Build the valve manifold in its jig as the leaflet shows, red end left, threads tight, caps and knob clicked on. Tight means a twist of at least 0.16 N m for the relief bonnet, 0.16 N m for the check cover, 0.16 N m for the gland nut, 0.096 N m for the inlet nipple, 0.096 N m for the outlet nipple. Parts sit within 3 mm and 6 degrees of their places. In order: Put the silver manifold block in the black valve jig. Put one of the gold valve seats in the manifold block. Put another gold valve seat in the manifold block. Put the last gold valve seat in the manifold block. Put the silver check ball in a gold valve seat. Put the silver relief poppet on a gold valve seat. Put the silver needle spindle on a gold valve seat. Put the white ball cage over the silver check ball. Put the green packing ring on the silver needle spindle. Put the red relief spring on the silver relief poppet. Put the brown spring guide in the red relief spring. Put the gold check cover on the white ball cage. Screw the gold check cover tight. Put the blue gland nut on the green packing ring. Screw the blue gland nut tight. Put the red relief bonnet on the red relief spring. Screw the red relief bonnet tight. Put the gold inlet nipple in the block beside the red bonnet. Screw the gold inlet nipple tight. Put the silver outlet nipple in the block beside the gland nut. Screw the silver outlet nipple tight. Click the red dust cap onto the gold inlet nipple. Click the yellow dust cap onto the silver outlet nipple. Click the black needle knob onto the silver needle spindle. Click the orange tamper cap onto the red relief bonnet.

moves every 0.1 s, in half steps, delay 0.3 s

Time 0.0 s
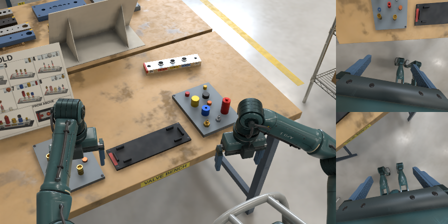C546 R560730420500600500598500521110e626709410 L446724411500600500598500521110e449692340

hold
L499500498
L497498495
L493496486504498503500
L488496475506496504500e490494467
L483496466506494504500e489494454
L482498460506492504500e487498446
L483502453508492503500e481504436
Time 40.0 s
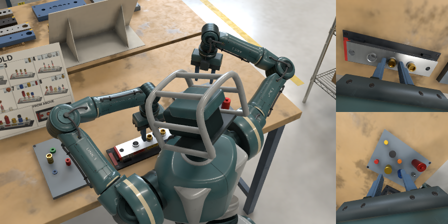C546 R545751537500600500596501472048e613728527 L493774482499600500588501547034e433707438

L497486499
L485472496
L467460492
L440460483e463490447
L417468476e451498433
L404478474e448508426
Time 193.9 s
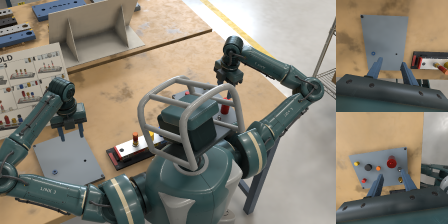C546 R566754523499600501571501429048e630725495 L429752462499600500596501529051e398718396

R506524504499480498500
R503518501500492500500
R500510500
R500502500
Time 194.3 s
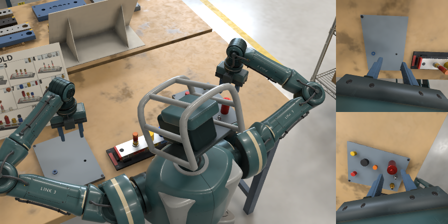C546 R568759524500600500586500448048e632729494 L429752462499600500596501529051e398718396

hold
hold
hold
hold
R500504500
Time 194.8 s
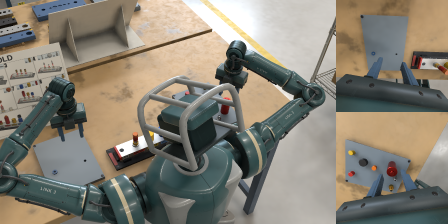C546 R568760524499600500586501449048e632730494 L429752462499600500596501529051e398718396

R500508500
R500518500
R500526500
R500532500
R500534500
R500530500
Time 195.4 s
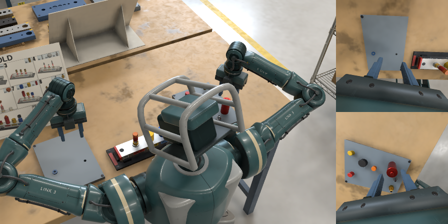C546 R568762524499600500586501449048e633731494 L429752462499600500596501529051e398718396

R500522500
R500512500
R500506500
hold
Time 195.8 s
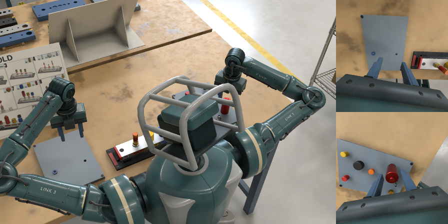C546 R568769524499600500586501449048e634734493 L429752462499600500596501529051e398718396

hold
R500500500500500500460
R500500500500500500460
R500500500500500500460
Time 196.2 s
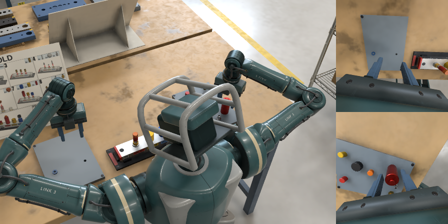C546 R568770524499600500586501449048e634734493 L429752462499600500596501529051e398718396

R500500500500500500461
hold
hold
hold
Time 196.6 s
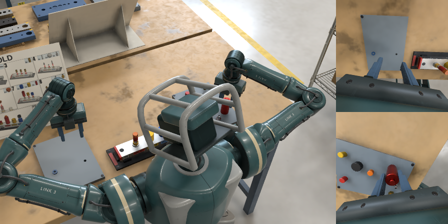C546 R568770524499600500586501449032e634734493 L429752462499600500596501529051e398718396

hold
R500494500
R499486498
R491464495500496500500e493472504
R479446488500492500500e485458510
R460436477500486500500
R443438466500480500500
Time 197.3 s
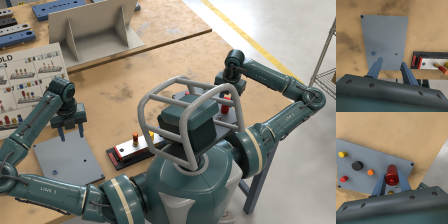C546 R568767524499600500587501450032e633732493 L429752462499600500596501529051e398718396

R431444460500476500500
R425454457500474500500
R422462456498474501500e444432519
R420466455498474501500e438432515
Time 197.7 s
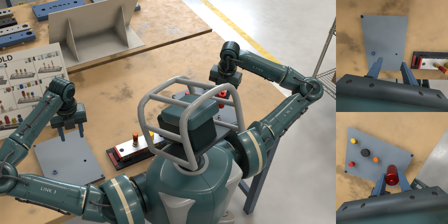C546 R558755519500600501592501460032e626719498 L429752462499600500596501529051e398718396

R419470453498472501500e434440515
R419476453500472500500e431448514
R417478454501472502500e428450511
R417482454499472503500e424454509
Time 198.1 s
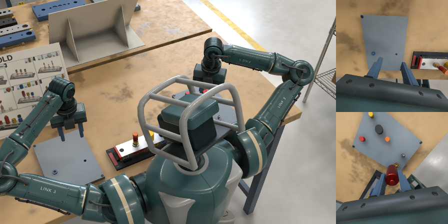C546 R539746508500600500598500482032e612705501 L429752462498600500596501529051e398717396

R417484454498472501500e422460505
R417486454498472501500e419466502
R417488454500472500500e416470501
R419492453501472502500e414474498
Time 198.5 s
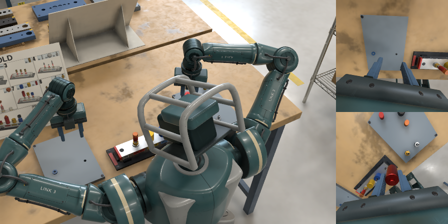C546 R522742498500600500600500503032e595695503 L429752462498600500596501529051e398717396

R419496453499472503500e415480495
R419498453498472501500e413486492
R419500453500472500500e412490488
R422506456501472502500e415496486
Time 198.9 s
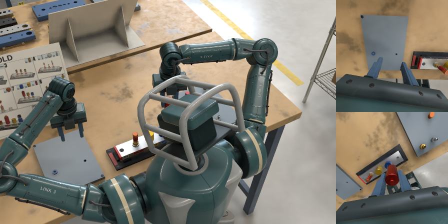C546 R506740489500600500598500521032e577689503 L429752462498600500596501529051e398717396

R432512462501476502500e427500487
R444516468498482501500e439504490
R460522477498488501500
R479524488501492502500
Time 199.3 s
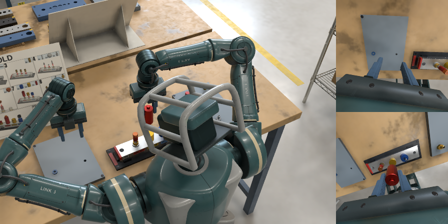C546 R487741478500600500591500543032e558688500 L429752462499600500596501529051e398717396

R491516495
R497508499
hold
hold
